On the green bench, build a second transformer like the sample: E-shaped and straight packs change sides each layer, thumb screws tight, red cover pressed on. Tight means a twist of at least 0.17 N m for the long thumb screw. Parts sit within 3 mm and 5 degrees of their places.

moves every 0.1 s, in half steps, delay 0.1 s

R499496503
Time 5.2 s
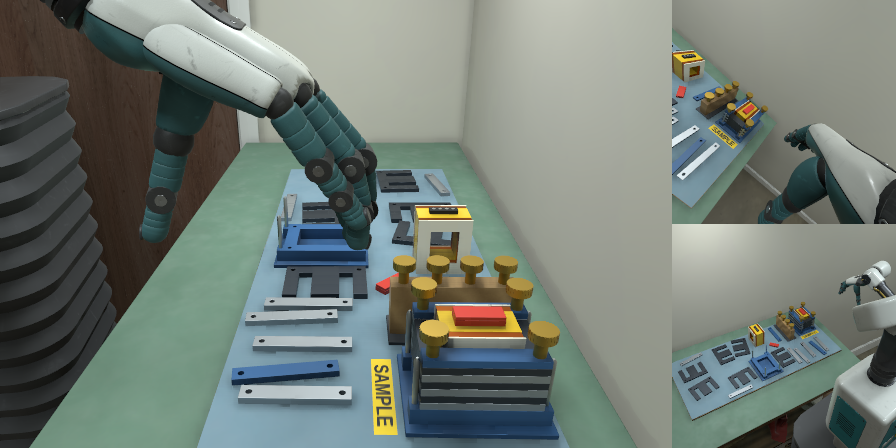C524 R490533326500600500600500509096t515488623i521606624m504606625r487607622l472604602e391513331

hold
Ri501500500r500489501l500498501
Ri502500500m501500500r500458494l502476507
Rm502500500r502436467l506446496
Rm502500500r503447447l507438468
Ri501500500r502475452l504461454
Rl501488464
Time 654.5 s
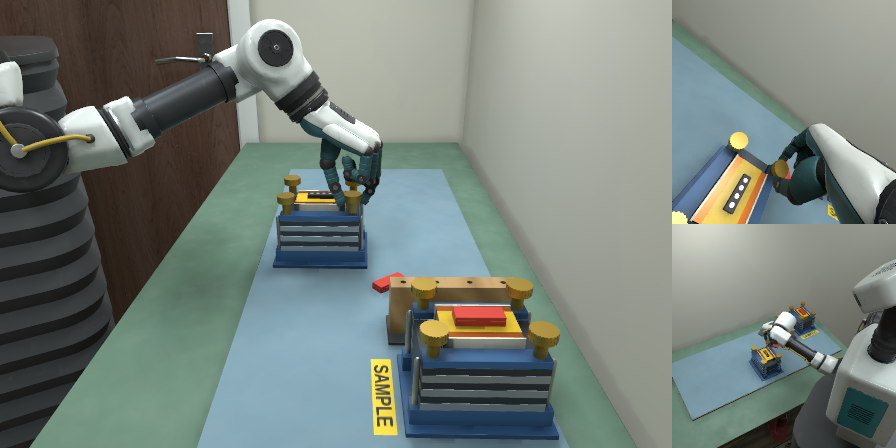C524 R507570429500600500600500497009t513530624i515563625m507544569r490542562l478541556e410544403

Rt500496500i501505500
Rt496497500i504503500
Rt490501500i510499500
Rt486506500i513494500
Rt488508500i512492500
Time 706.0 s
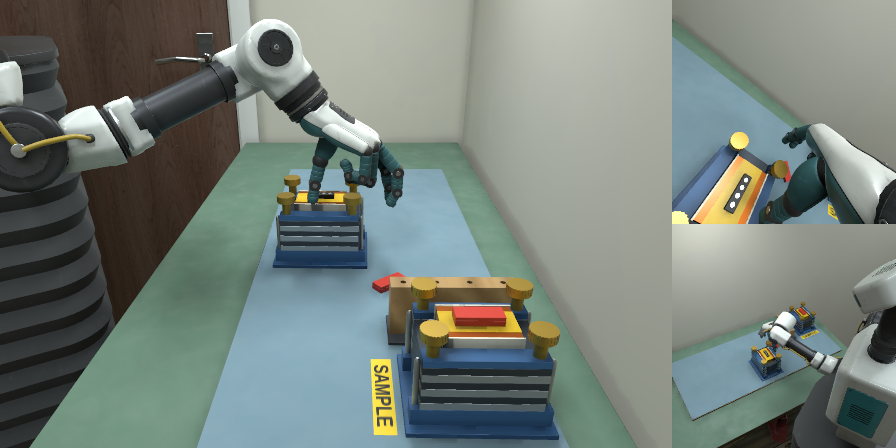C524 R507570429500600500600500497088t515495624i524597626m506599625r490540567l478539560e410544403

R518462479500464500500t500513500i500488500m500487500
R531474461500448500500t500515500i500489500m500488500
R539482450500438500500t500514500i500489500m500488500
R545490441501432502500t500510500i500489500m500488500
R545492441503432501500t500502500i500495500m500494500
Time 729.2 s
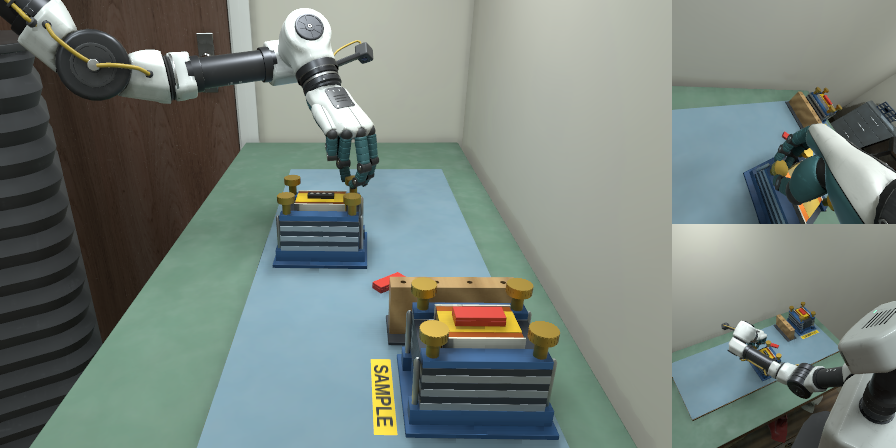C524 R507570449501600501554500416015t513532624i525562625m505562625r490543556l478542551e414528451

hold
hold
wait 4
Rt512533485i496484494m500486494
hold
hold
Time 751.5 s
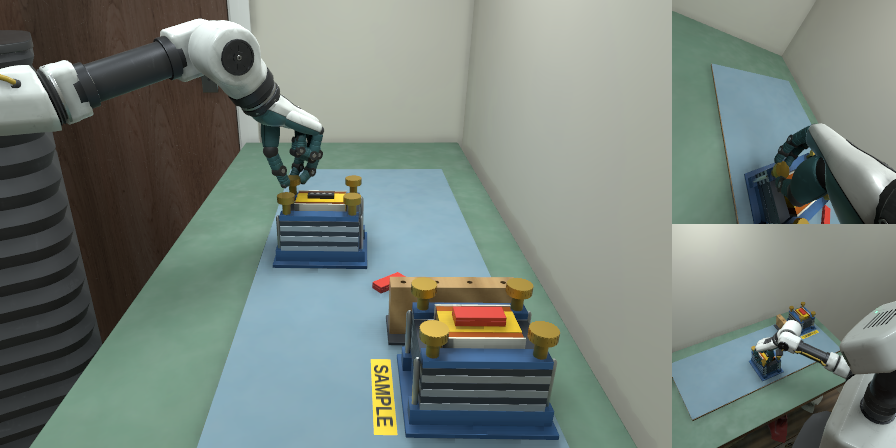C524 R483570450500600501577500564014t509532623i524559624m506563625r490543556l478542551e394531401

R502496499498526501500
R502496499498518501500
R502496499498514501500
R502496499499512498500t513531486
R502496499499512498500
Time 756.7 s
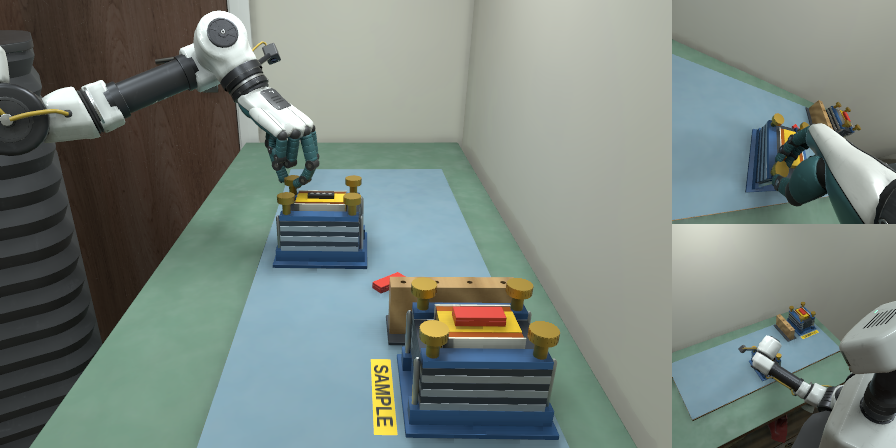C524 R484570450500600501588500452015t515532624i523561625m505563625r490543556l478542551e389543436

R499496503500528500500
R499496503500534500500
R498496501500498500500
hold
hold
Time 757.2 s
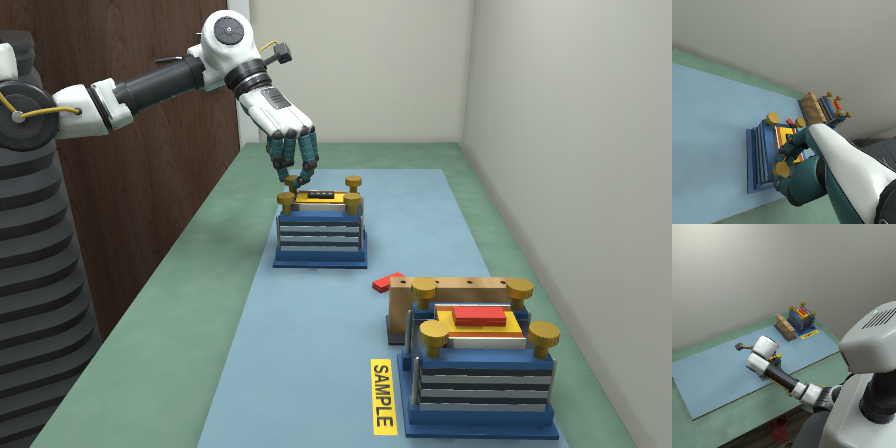C524 R484570450500600501582501442015t513532623i523561625m505563625r490543556l478542551e390543439

hold
hold
R499496503500514500500
R499496503500526500500
R499496503500532500500
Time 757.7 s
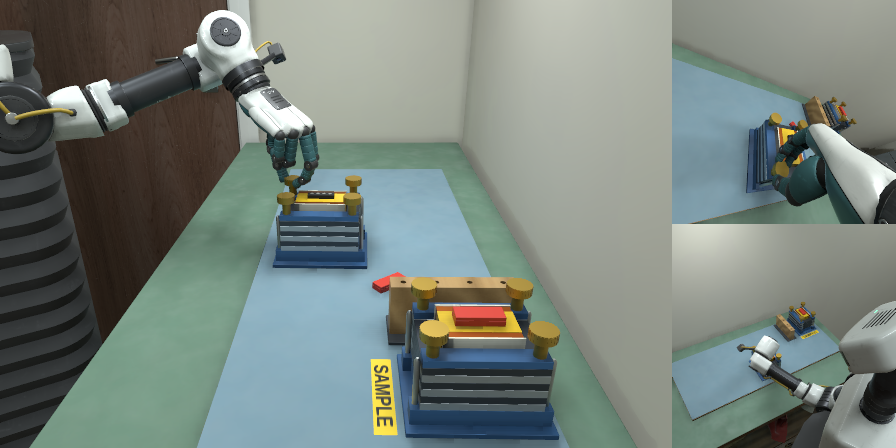C524 R484570450500600501583501445015t514532624i523561625m505563625r490543556l478542551e389543438

R498496501500498500500
hold
hold
hold
hold
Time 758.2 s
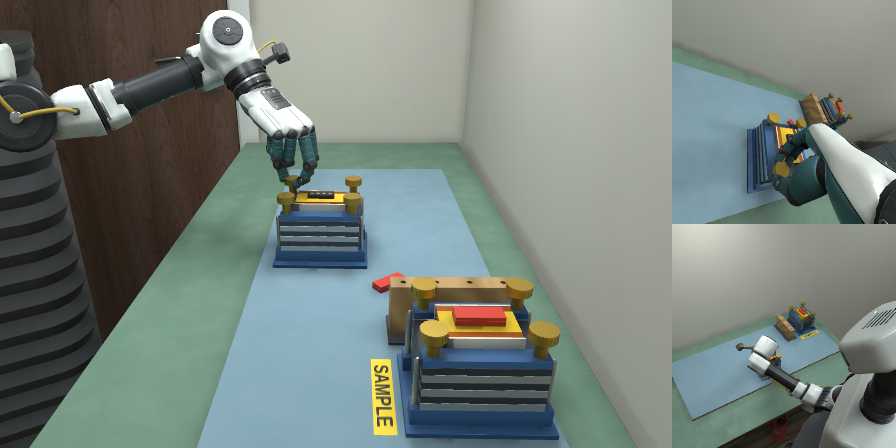C524 R484570450500600501581501442015t514532624i523561625m505563625r490543556l478542551e390543439

R499496503500516500500
R499496503500528500500
R498496501500534500500
R498496501500498500500
hold
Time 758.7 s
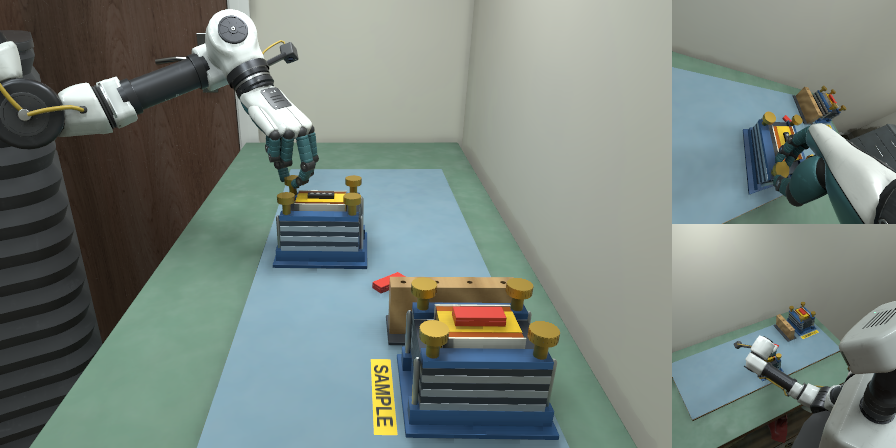C524 R484570450500600501572501431015t513532623i523561625m505563625r490543556l478542551e391542442

hold
hold
hold
Rt511528488i498486495m500485493
Rt505514496i499494498m500493497
Rt500499500i500501500m500501500
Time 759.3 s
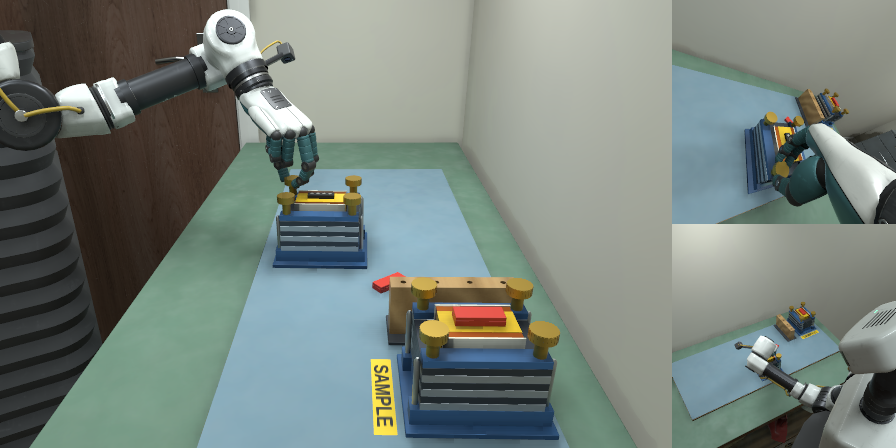C524 R484570450500600501577501437015t514532624i524561625m505563625r490543556l478542551e391542441

Rt500497500i499503500m500502500
Rt501496500i499505500m500504500
Rt502493500i500507500m500506500r500499502l500499501
Ri500507500m501506500r500500504l501498505
Rt501497500i501503500m501502500r500499504l500499504
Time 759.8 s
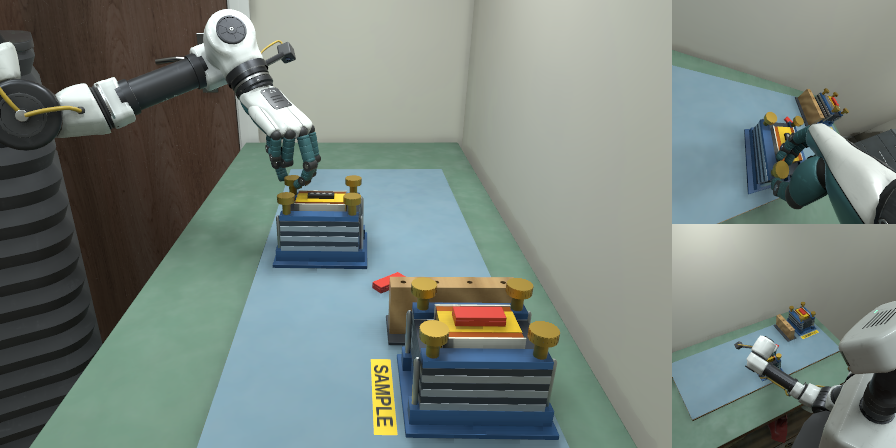C524 R484570450500600501577501436028t514525624i523568625m505569625r490543557l478541551e391542441

Rr500497504l501498504
Rr500498505l501499504
Rl501499504
Rr500500504
Ri500500501
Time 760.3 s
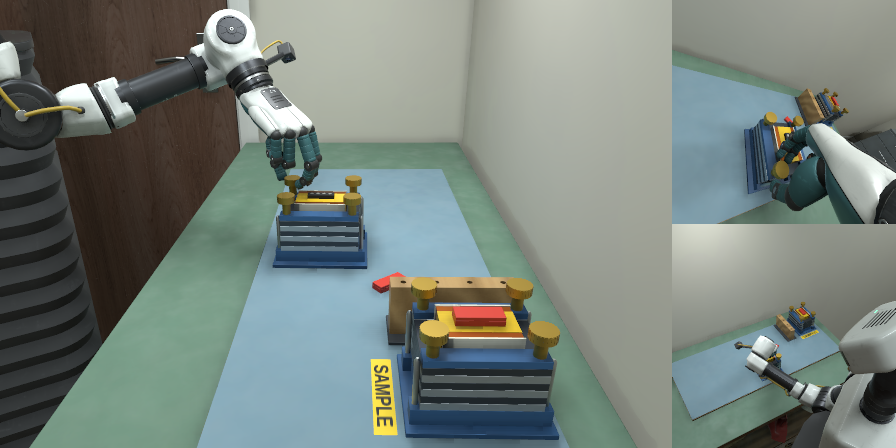C524 R484570450500600501577501436030t515524624i524569625m506570625r490541564l479539558e391542441

Rl500500501
R499492503t500499500i500501500m500501500
R498476501
R498462501500494500500
R497464497500480500500m500501500
R498476494500464500500
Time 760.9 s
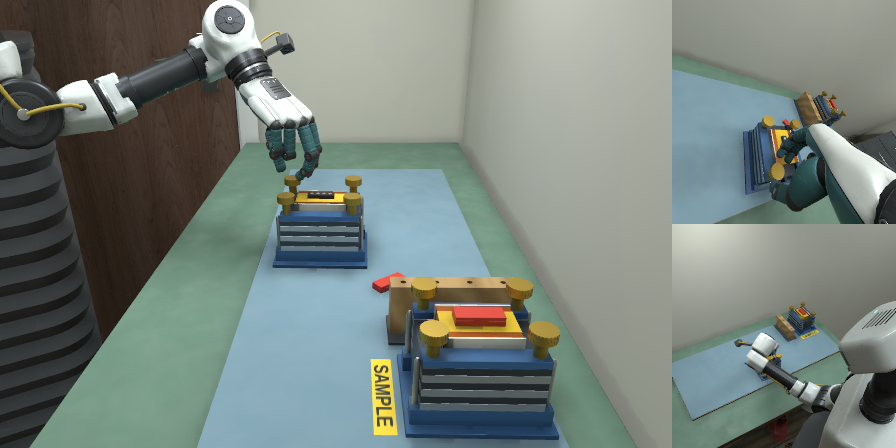C524 R484566450500600502579501438032t515523624i524570625m506570625r490540566l479539560e392542441

R498482488500450500500
R498482482500440500500
R496484478499436498500
R496488476499434498500
R496492476500434500500
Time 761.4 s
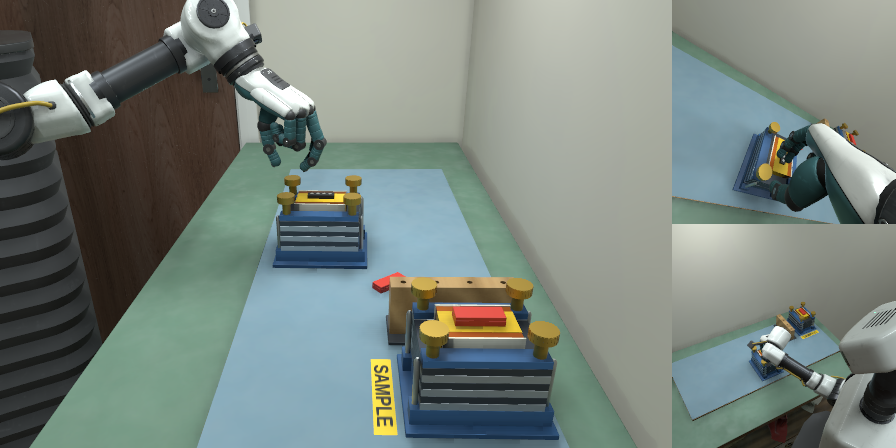C524 R484562446500600501598500480033t515523624i524570625m506571625r490540566l479539560e390541424

R497494475500434500500
R497496475502434499500
R497496475502434499500
R497496475502434499500
R497496475500434500500
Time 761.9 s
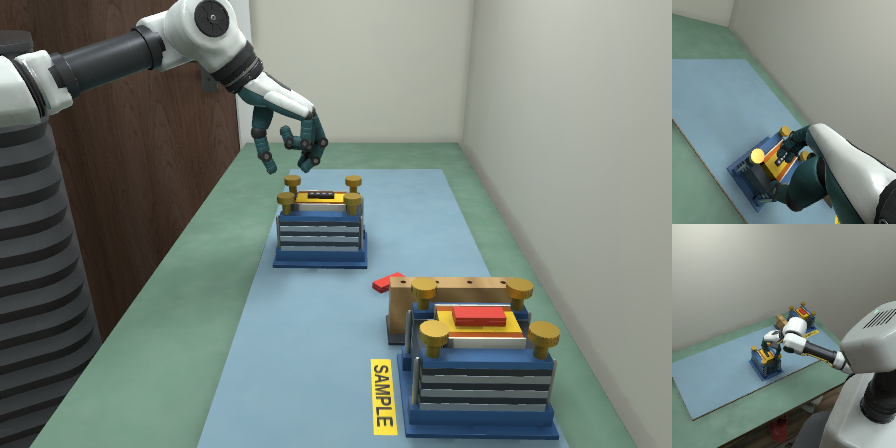C524 R483562440500600500593500536033t515523624i524570625m506571625r490540566l479539560e391528395

R497498475500434500500
R499498475502434499500
R499500475502434499500
R499504475500436500500
R501508480500440500500
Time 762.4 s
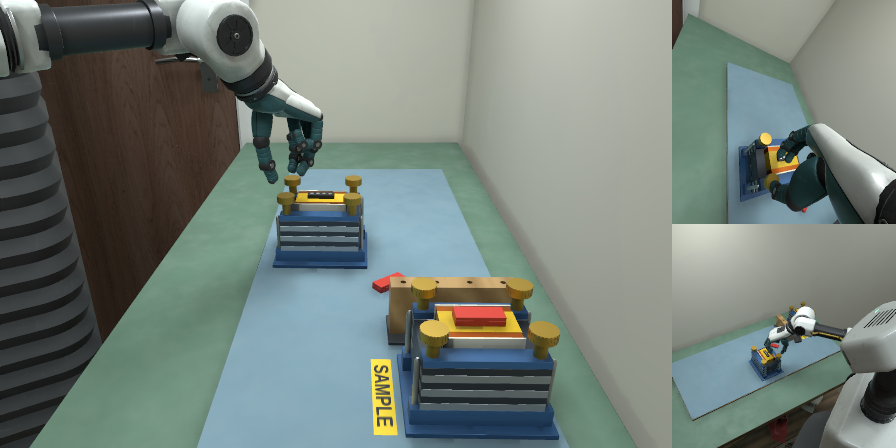C524 R483562433500600500560500580033t515523624i524570625m506571625r490540566l479539560e397508379

R500510487502448499500
R498514494502462499500
R497516497500476500500
hold
hold
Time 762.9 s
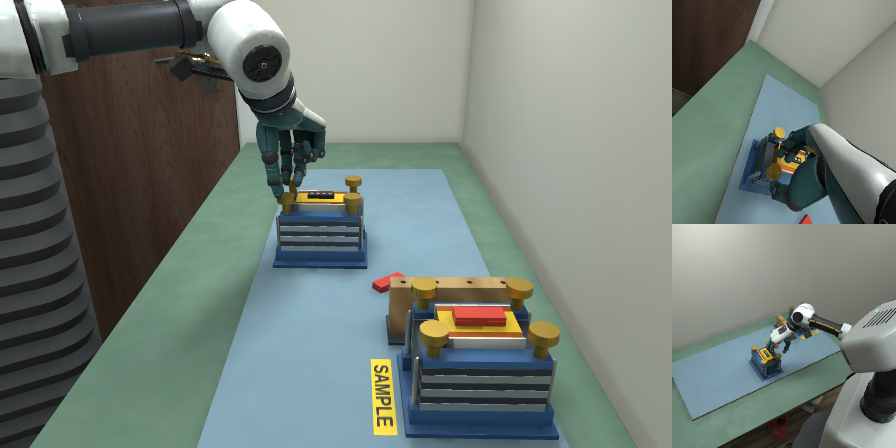C524 R483566430500600501530499596033t515523624i524570625m506571625r490540566l479539560e402510383

hold
R498496501500500500500
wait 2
R501498502
hold
R499500503
R497504503
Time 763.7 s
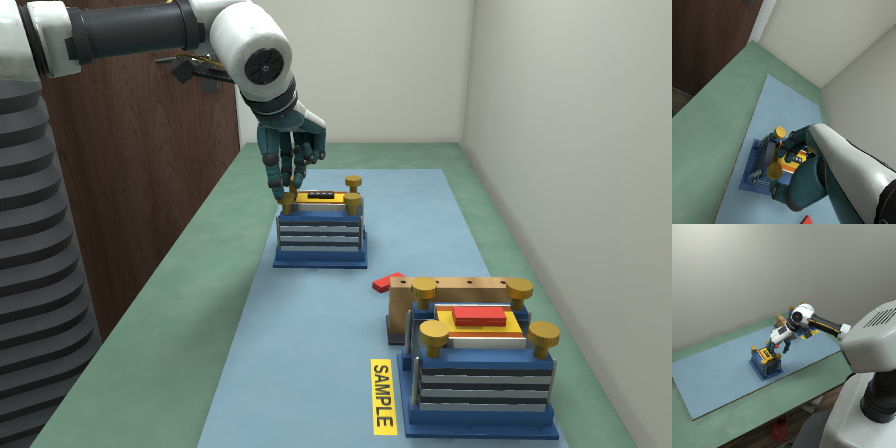C524 R483566430500600500529500596033t515523624i524570625m506571625r490540566l479539560e402511384

R497510503498498501500
R496516501
R498516501
R498510501
hold
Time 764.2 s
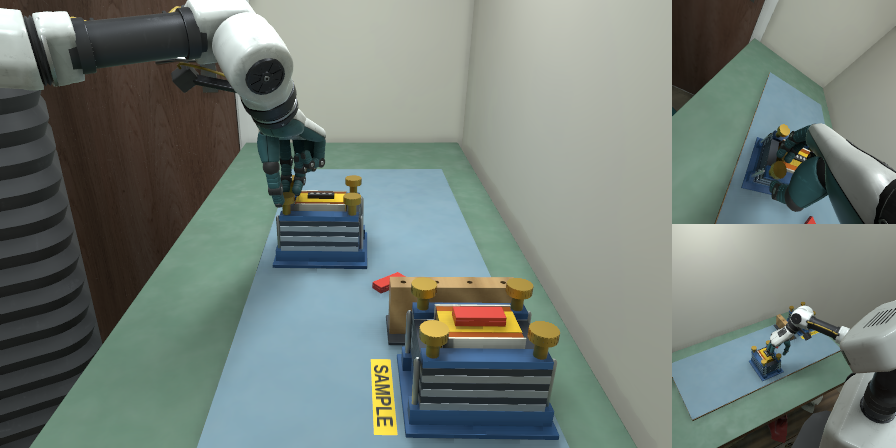C524 R483570430500600500528500596033t515523624i524570625m506571625r490540566l479539560e402513386

hold
Rt500507500i500493500m500492500
Rt500511500i500489500m500488500
Ri500489500m500488500
Rt500508500i500496500m500495500
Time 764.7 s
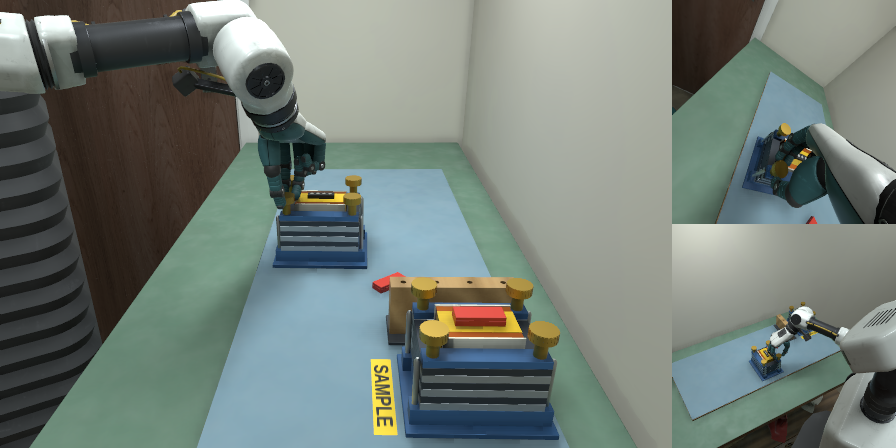C524 R483570430500600500528500596019t515529624i524563625m506564626r490540566l479539560e402513387

Rt501507498i499497499m500496498l500500499
Rt502519493i498492497m499491495r500500497l501500498
Rt504530487i497486494m499485492l501500497
Rt504530487i497485494m499484492r500500497
Rt504531487i497483494m499482492r500500497l501500497
Rr500500497
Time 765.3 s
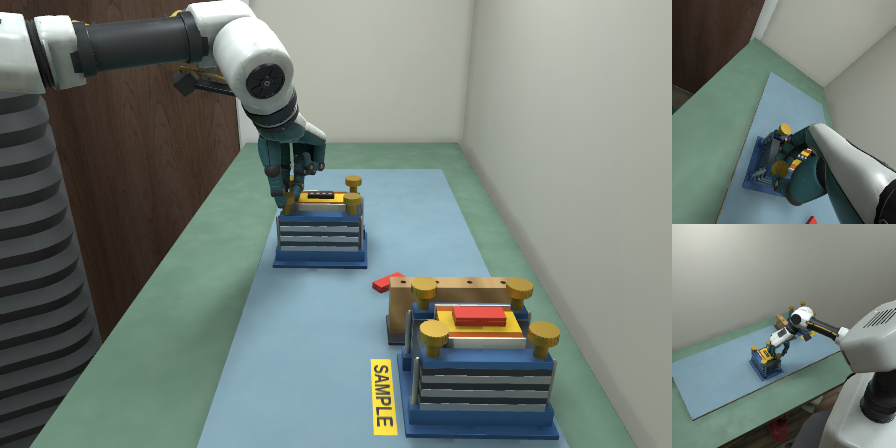C524 R483570430500600500528500596016t515532624i524562625m506563625r490540563l479539557e402513387

Rl501500498
Rt504531486m500483492r500500497l500500498
hold
Rr500501497l500501498
hold
R496498501500510500500
R498498501500536500500r500501499l500501499
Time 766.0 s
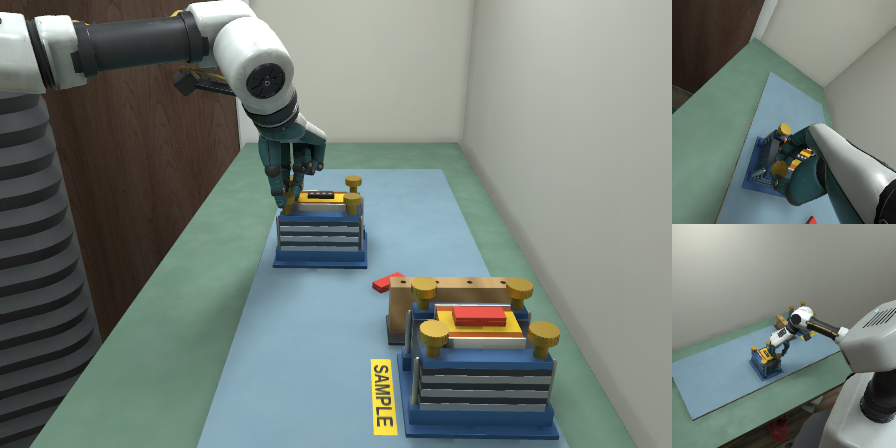C524 R483570430500600500528500596015t515531624i524562625m507562625r490541558l479540553e402513387

R498498501498560501500
R498498501500574500500
R498498501499578498500r499501499l500501499
R498498501499578498500
R499498503500578500500
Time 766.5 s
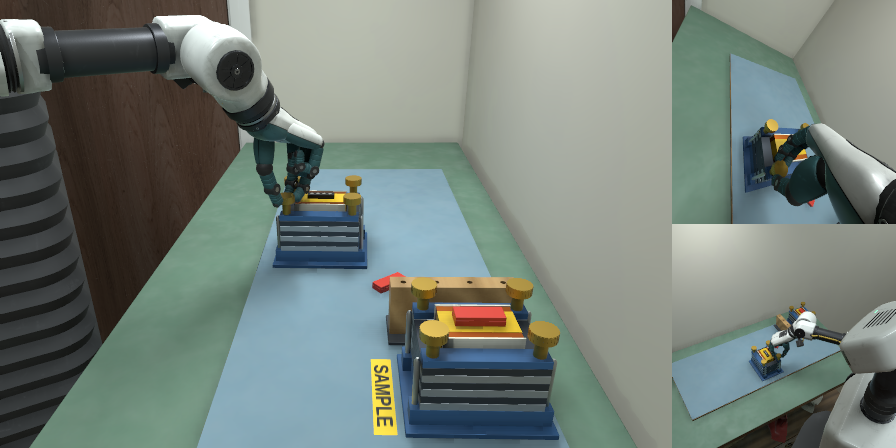C524 R483570430499600500568501573015t515531624i524562625m507562625r490542557l478541551e395513381

R499498503500578500500
R499498503499578498500
R499498503499578498500
R499496503498578501500
R499496503498576501500
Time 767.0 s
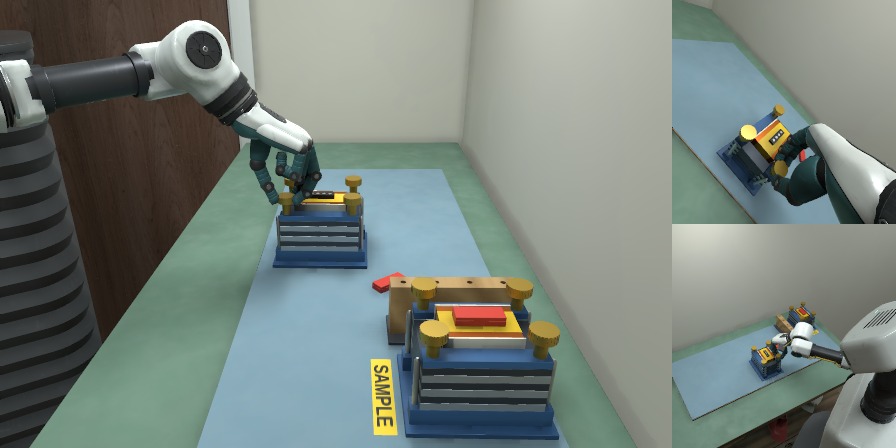C524 R483570430500600501600500509015t515531624i524562625m507562625r490542556l478542551e386529394

R499498503498578501500
R498498501500576500500
R498496501498576501500
R500496500498576501500
R501498502498578501500
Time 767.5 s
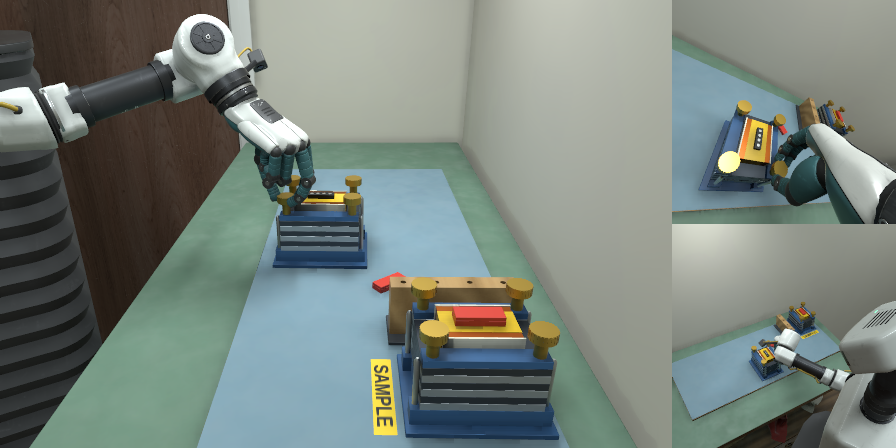C524 R483570430500600501588501452015t516531624i524562625m507562625r490542556l478542551e387538412

R498496501498576501500
R498496501498568501500
R498496501500542500500
hold
R498496501500502500500
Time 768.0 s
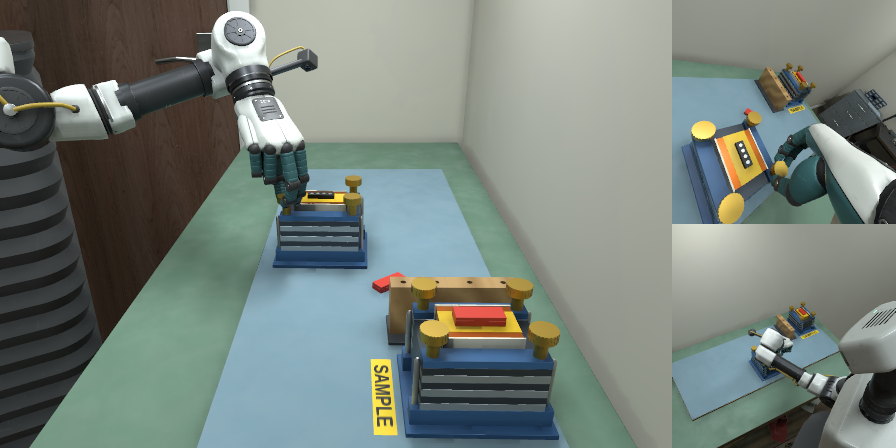C524 R483570431500600500548500412015t515531624i524561625m507562625r490542556l478542551e395540430

hold
Rt503529488i497486494m498485493r500501500
Rt501514496i499494498m499493497
Rt500499500i500501500m500501500r500499500
Rt500497500i500503500m501503500r500499500
Rt500496500i500504500m501504500
